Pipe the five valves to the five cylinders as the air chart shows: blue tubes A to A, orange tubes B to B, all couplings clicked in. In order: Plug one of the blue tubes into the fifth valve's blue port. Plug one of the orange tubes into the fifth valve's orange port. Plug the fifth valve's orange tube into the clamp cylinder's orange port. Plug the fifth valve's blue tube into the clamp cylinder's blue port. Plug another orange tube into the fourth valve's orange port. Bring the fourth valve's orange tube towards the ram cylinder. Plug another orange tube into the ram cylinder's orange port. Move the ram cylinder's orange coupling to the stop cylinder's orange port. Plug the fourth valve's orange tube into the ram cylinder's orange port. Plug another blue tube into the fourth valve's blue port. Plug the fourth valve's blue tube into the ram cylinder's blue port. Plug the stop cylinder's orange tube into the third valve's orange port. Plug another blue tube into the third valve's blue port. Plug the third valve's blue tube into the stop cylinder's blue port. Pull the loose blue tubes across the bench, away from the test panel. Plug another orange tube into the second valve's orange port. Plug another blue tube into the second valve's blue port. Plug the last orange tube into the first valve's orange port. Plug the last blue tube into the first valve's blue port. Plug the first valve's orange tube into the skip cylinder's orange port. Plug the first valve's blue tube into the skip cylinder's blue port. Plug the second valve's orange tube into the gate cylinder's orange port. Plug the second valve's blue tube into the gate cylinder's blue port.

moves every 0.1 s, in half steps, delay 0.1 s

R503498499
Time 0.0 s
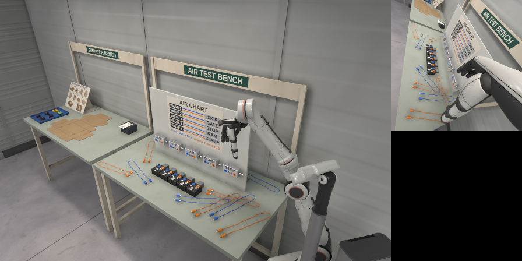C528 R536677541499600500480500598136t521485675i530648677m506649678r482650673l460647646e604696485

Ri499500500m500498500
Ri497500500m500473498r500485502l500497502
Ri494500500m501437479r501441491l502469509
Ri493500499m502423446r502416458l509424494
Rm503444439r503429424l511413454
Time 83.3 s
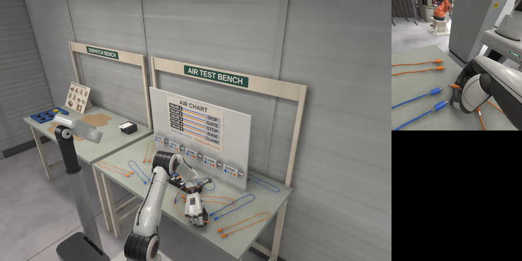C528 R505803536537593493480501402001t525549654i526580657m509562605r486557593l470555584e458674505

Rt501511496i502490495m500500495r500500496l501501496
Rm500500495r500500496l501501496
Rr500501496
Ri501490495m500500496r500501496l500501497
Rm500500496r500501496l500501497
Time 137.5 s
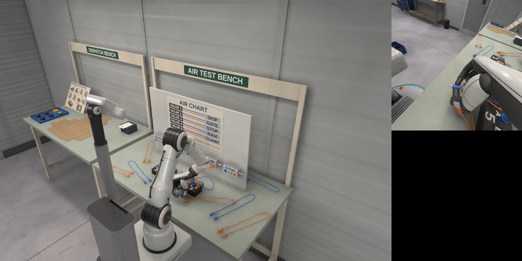C528 R461790582481593469415500552000t524550655i526579657m509564589r486561579l469559572e468657528

R527452490508510495500
R543450489509518492500t501512494i502488494
R555450489511524491500t502512494
R557454489511528491500t502514493i503486492
R555458493509530492500t502516492i503484491
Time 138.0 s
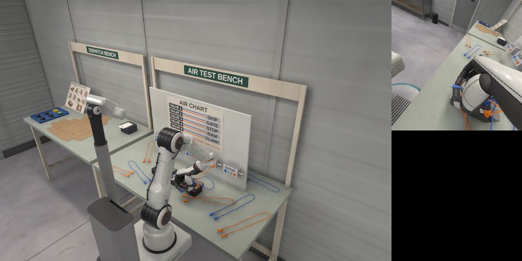C528 R471778580483597481424500565000t524550655i526579657m509564589r486561579l469559572e465650515

R553462497508532490500t503518491i504483490
R548468500508532490500t503520490i504481489
R542470502508532490500t503522488i503479487
R537470505508532490500
R533470510508534490500
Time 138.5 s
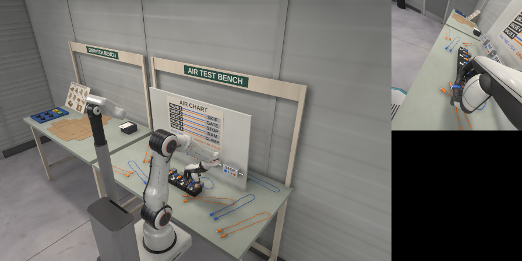C528 R485769581487599494447498585000t523551655i527578656m509564589r486561579l469559572e458646502

R529474512509534492500i503480488
R525476513509534492500
R523476514507534493500
R519478514508534495500
R515480516508536495500
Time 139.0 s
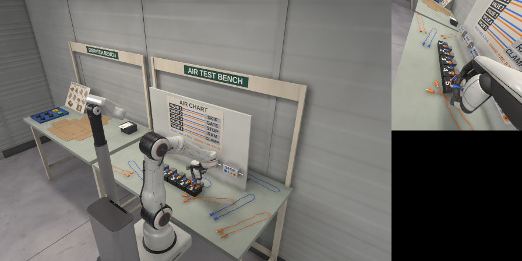C528 R492762585492600504477494597000t523551655i527578656m509564589r486561579l469559572e450644492

R514482517508536495500
R512484518509534496500t505523488
R510484520509536496500
R508488519511536498500
R506488520511536498500
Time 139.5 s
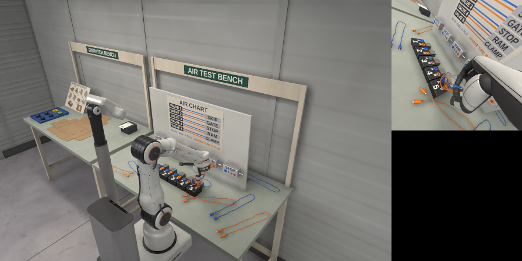C528 R496758591498599514511486598000t524551655i527578656m509564589r486561579l469559572e443643485

R504490521509536499500
R502490522510534501500
R502490522510536501500
R500492522508536502500
R498494523507536503500
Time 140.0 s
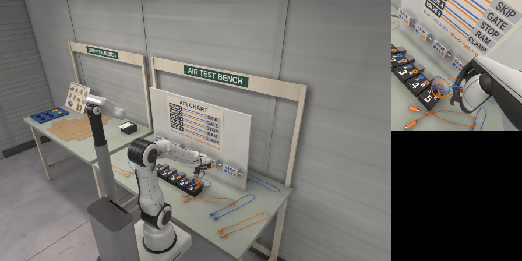C528 R498756598503597522543479588000t524551655i527578656m509564589r486561579l469559572e440644480

R498496523507536503500
R496496524507536503500
R495494522507536503500
R494496523508536502500
R495500522507536503500
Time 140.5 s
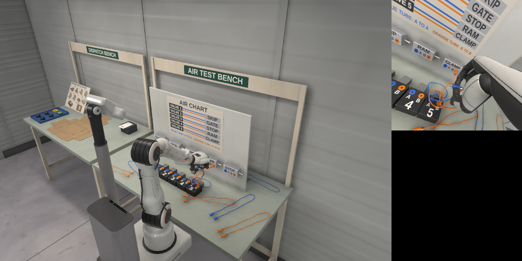C528 R497755604507596526569476569000t524551655i527578656m509564589r486561579l469559572e442643482

R496502524507536503500
R496504524506536501500
R494506523506536501500
R494506520504536502500
R496506519504536502500
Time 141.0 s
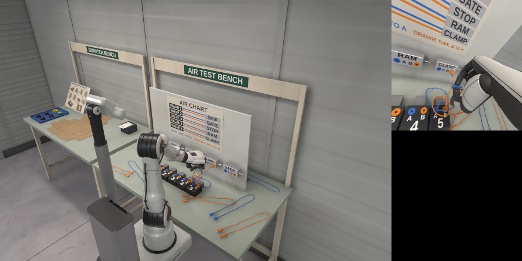C528 R496756611515595529590475536000t524551655i527578656m509564589r486561579l469559572e446643492

R495506522504536500500
R494508520504536500500
R496508519504536500500
R498510518504536500500
R496510517504536500500
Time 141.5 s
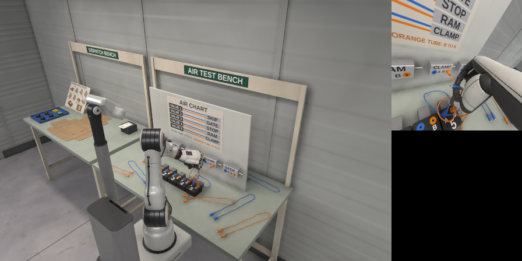C528 R495758616524593527597475502000t524551655i527578656m509564589r486561579l469559572e446646509

R498510516506536498500
R498512516506536498500
R498514516506536498500
R498514516507536500500
R499514513507536500500
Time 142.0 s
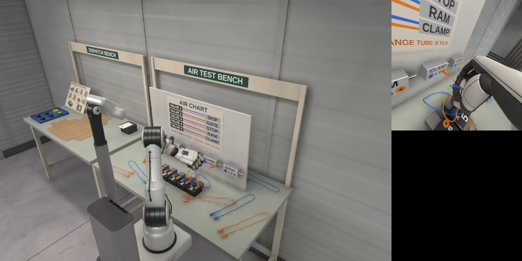C528 R495762620533592522591475467000t524551655i527578656m509564589r486561579l469559572e444653527

R500514512507536500500
R501518513507536500500
R503520512506534498500
R504520509506530498500
R504516507506526501500
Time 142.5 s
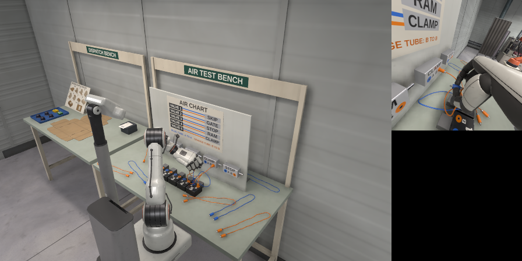C528 R495767624540590515574477437000t524551655i527578656m509564589r486561579l469559572e443662542

R505512504506520501500
R504510502503514501500
R500506500
R500502500502502499500t503521489i503481489
R501500497502502499500t503519491i502483491r500500499
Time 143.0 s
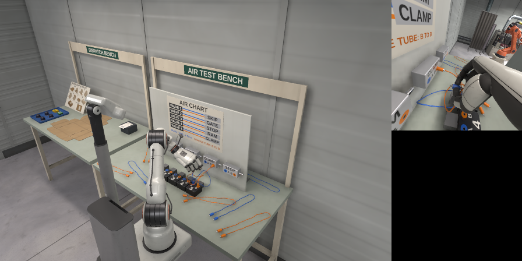C528 R496770625542590512565479427000t524551655i527578656m509564589r486561579l469559572e444669550

Rt502514493i502487493m500500498r500501498l500501499
Rt502511495i501490495
Rm500500499r499500499
Rm500500501r499500500l501499501
hold
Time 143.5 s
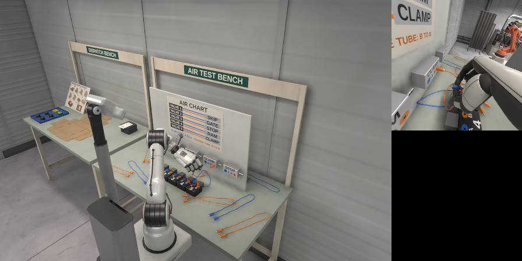C528 R496770625542590512564480426000t524550655i527579657m509564587r485562578l468560571e444669550

hold
R510498508
R519498519
R531500533501500502500
R538498540t502513494i501488494
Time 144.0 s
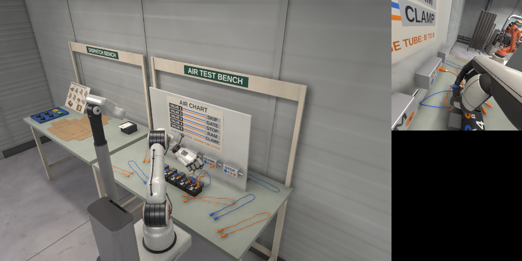C528 R498770627542590512564479426000t524550655i527579657m509564588r485562579l468560572e445671551

R537498535
R528498529t502515493i501486492
R519498519t502517492i502484491
R512498511t503519491i504482490
R509496506t503518491i504483490
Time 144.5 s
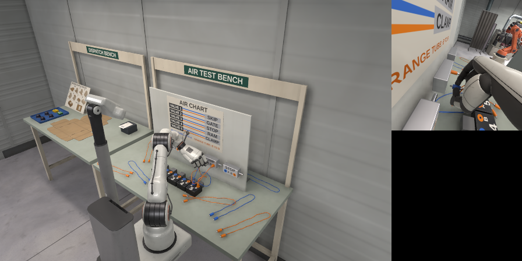C528 R506770637541590511564480426000t524551655i526579657m509564588r485562579l468560572e449677557

R508496505t502514494i502487493m500500499l500500499
R506498506t502511495i502489494
R506498506m500499500l501500500
R506498506m500500501
R506500506t503514494i503487493
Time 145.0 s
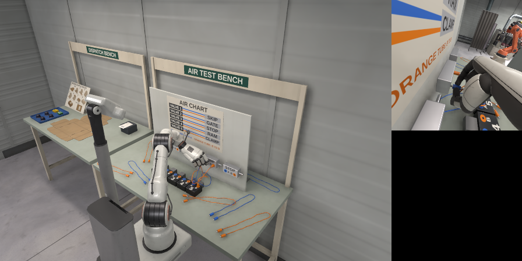C528 R507770639542590512564480426000t523551655i526579657m509564588r485562578l468560571e449679558

R505500504t503516493i503485492
Rt503518492i503483490
Rt503519491i503481489
Rt504521489i504479487
Rt505522489i505478487
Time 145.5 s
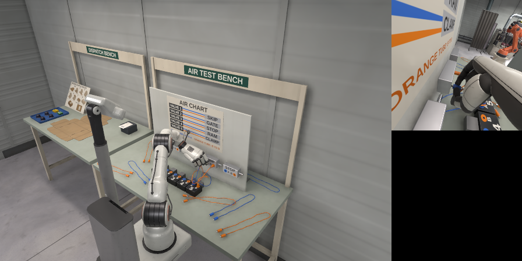C528 R508770639542590512564480426000t523552655i527579657m509564589r485562579l468560571e449680559

R508498505
R509498506
R510500508
R512500511
R513500513
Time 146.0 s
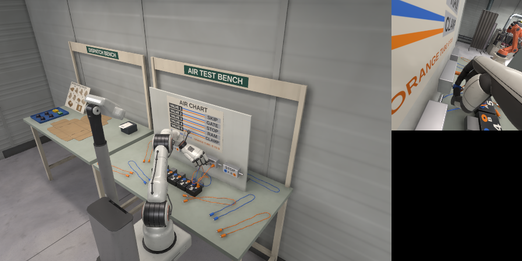C528 R508770640542590512564480426000t522552654i526579657m509564589r485562579l468560571e450680559

R516500514
hold
R511502510
R512502511
hold
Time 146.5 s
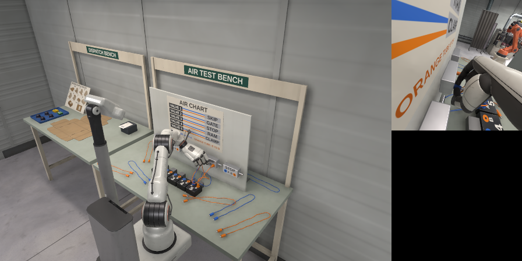C528 R509770641542590512564481425000t522552654i526579657m509564589r485562579l468560571e450681560

hold
hold
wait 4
R509502506t503512495i502487494
R505500504t500501500i500498500l500500501
R503500501t500499500i500501500l500500501
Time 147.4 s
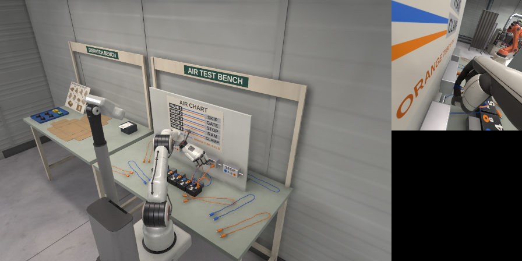C528 R509770641542590513564481426000t521552654i526579657m509564589r485562579l468560571e450681560

R502500499t500498500l501500500
R501502497498500501500t501498499i500501499l501500500
R501500497t501497500i500502500
R499494498t502492500i499509499m500498505r500499502l500499502
R499486498t502491500i499512499m500499508r501495505l501497507
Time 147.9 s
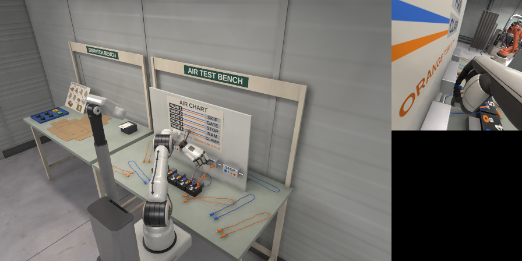C528 R509770641542590512564480426003t521549654i525582657m509564589r485562579l468560572e450681560

R497474499t502494500i499509499m500499508r500498506l501498505
R494464502t502498501i499502500m500500509r500498510l502498508
R489456498i500499500m500499508r500499508l501499506
R485452491t502500500i500498500m500499507r500499507l501499505
R478454481i500499500m500500503
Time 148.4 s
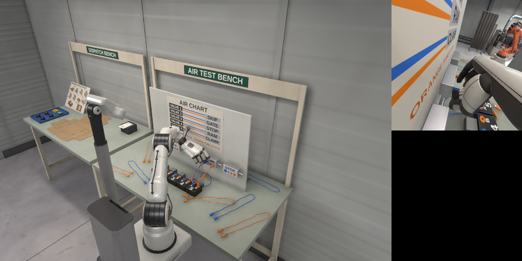C528 R507763642541590512564480426015t524541655i524592656m509562601r486558590l469556581e449679558

R474462474t500501500m500500502r500500502l501500502
R478472476
R486482483r500500501
R493492490
hold
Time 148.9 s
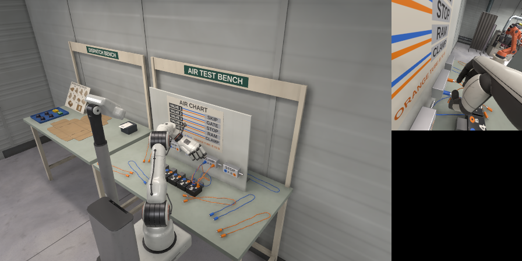C528 R502754637542590512564480426013t524542655i524592656m509562605r486557593l470556584e447672553

hold
hold
R498480494t499494500i499506500
R495464492499498503500t498488503i498511503
R486462483500494507500t495485512i497515513
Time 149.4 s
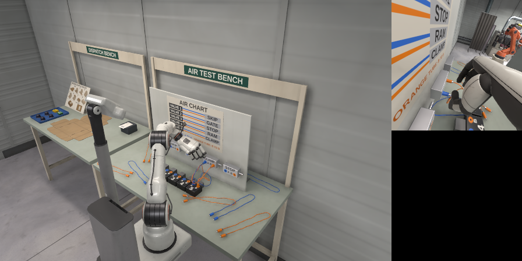C528 R501753637542590512564480426015t524541655i524593656m509562605r486557594l470556585e447671552

R476472470500492512500t497486518i498515520
R466486455501490516500t502490517i499509516
R458500446500488519500t502495509
R454504439501486521500t501499503i500501502
R450504434500484522500t500501501
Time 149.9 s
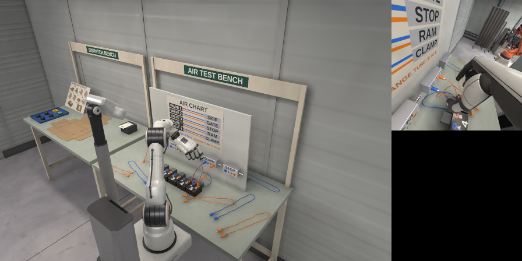C528 R492748627528595516573490433044t523521676i521612678m509562605r486557594l470556585e445660539

R447504429501484523500t500498500
R443508427499484524500t499498500
R443514427499486524500t499498500
R446526428499486524500
R452544433498486523500
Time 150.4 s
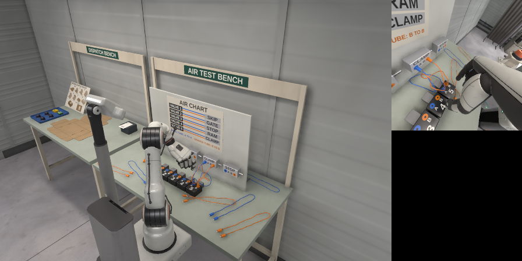C528 R476752609505598520583507445046t521520676i521614678m509562605r486557594l470556585e444648517

R455562438498486523500
R463574450499486520500
R468582459499488517500
R478580469500492512500
R486572478501496509500
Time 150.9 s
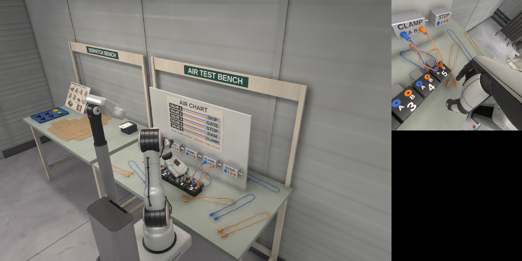C528 R464771595486597519587521455047t521520676i521614678m509562605r486557594l470556585e444646507

R494556487499498506500
R500538493499498503500
R500522496
R501510497
R501504497
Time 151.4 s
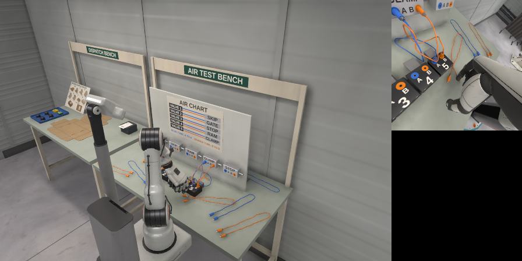C528 R462783593482597519587524457047t521520676i521614678m509562605r486557594l470556585e444647512

hold
hold
hold
R503520498
R504542500498500501500
R503544498
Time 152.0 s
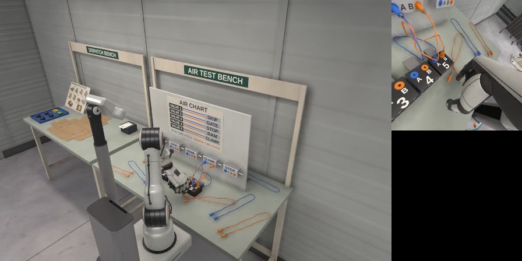C528 R462785593482597519587524457047t522520676i521614678m509562605r486557594l470556585e444647514

R502532499
R502520496
R501514497
R501508497
R501506494
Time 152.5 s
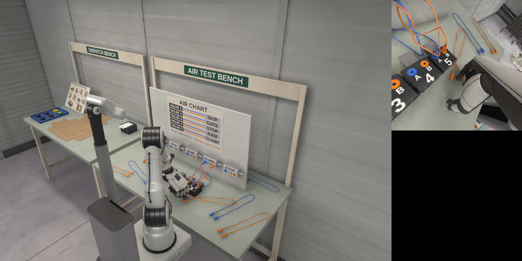C528 R462794593482597518587524457047t522520676i521614678m509562605r486557594l470556585e444650520

R507502478
R512500459
R513500451i500501500
R513500454
R511500457i500502500
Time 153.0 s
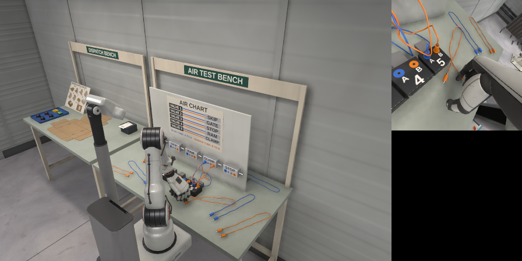C528 R465795585482597518587524457046t521520676i522612678m509562605r486557594l470556585e444648516

R508500461
R507500462i499503500
R506500461
R505500463
R504500466
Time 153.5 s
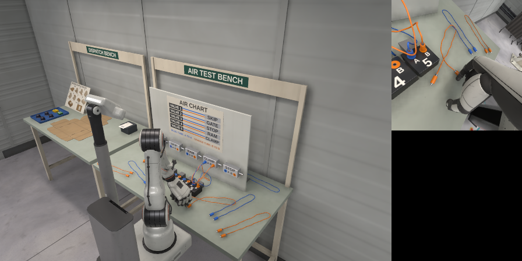C528 R466795575482597518587524457046t521520676i521613678m509562605r486557594l470556585e445646508

R503498479
R502494492
R500480504
R499464510i500499500
R499450510
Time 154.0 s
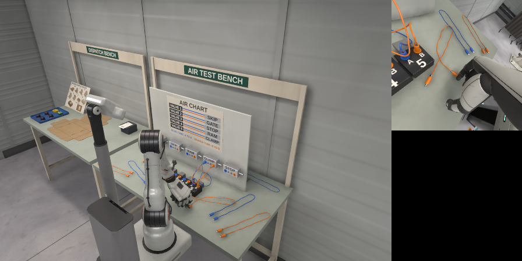C528 R467793572482597518587524457047t521520676i521614678m509562605r486557594l470556585e445645503

R500450507
R501468502
hold
hold
hold
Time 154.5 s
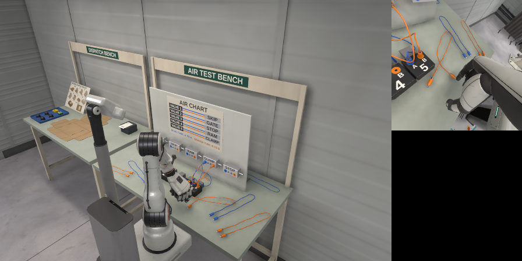C528 R467784573482597518587524457047t521519676i521613678m509562605r486557594l470556585e445644496

hold
hold
hold
R503500501
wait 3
R502492499501498502500t500503496i500494490
R503486498500494504500t501509488i502489480
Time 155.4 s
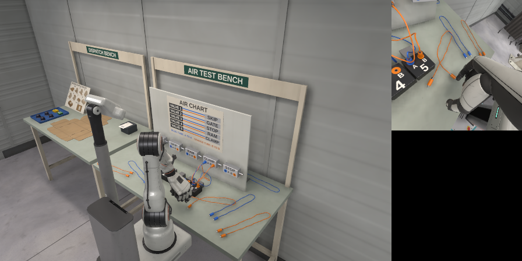C528 R467784574482597518587524457047t521519676i521613678m509562605r486557594l470556585e445644497

R506484498497488509500t502511479i503489480
R509484499492482513500t500506486i502491489
R511484502491478515500t500502492i501490497
R514486503490474518500t501506497i501494500
R513488501490472518500t502511497i501495500
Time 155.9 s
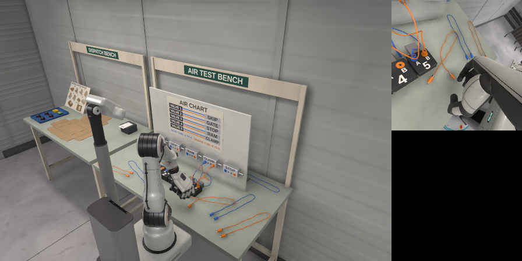C528 R468780574471595511589531467027t523531658i524596657m509562605r486557594l470556585e445644494

R513488501490472518500t501505497i501496498m500500499r500500499l500500499
R513490501493472519500t500496499i500498500m499500500r500499500l500499500
R514492503494472520500t500499500
R513494501496470519500t500504501m500500501r500500501l501500501
R513492501498470518500
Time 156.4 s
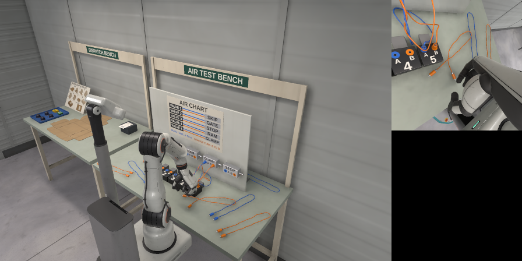C528 R470777574453588493588546488020t524535654i525591657m508562605r486557593l469555584e447644497

R512494500499470517500t500506498i500495498m500500499r500501499l501501499
R513496501499470517500t500502500i500500499m500501500r500501500l500500499
R513496501502470518500t500501500i500501500r500499500l500499500
R513496501502470518500m500500501r500500501l500500501
R512496500504470517500
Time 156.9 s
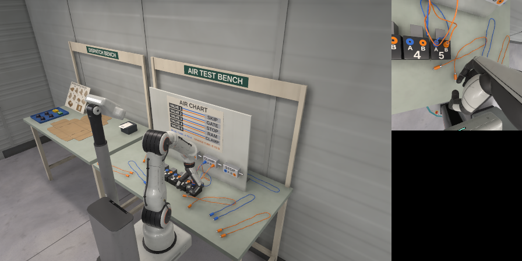C528 R472775574444580478580559509012t524542654i525590656m509562605r486558593l470556584e451645502

R512498500506470517500
R511498502508470516500
R510498501508470516500
R510498501510470515500
R510500501511470514500
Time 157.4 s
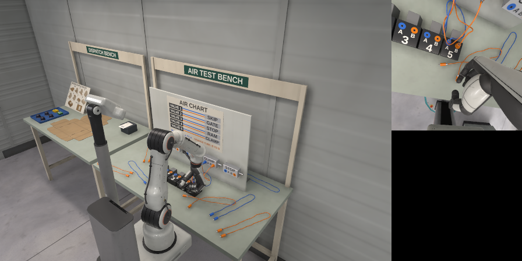C528 R476774574440571463561570536013t524542655i525592656m509562606r486557594l470556585e455646507

R510500501511470514500
R512500500513470513500
R512500500513470513500
R510500501515470512500
R508502502516470511500
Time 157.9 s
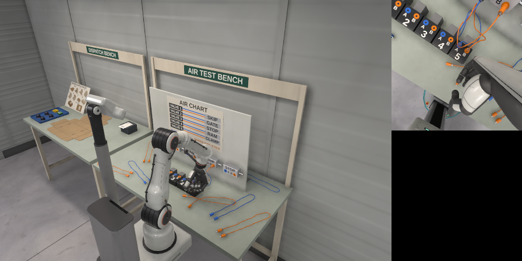C528 R479774574444568453538571559013t524542655i525592656m509562606r486557594l470556585e460648511

R507502500516470511500
R509502499516472511500
R509502499518472510500
R507502500520472509500
R507502500520472509500
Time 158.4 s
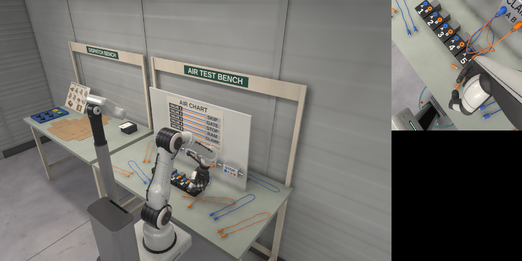C528 R481775574451571449511563577013t524542655i525592656m509562606r486557594l470556585e464649513

R509504499520474509500
R509504499522472508500
R507504500523472506500
R507506500522474505500
R506508498522474505500
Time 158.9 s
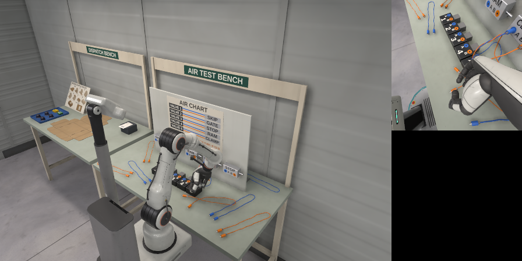C528 R484777575460578452485546587013t524542655i525592656m509562606r486557594l470556585e467651514

R506508498525474505500
R506508498524476504500
R506510498524476504500
R506514498524476504500
R506518498525476503500
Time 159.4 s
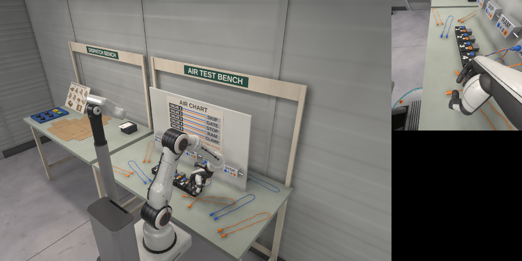C528 R486780576469587461462526589013t524542655i525592656m509562606r486557594l470556585e470652515

R506522498525478503500
R506528498524480504500
R505538497520482506500
R505542497516486506500
R503542498510490505500
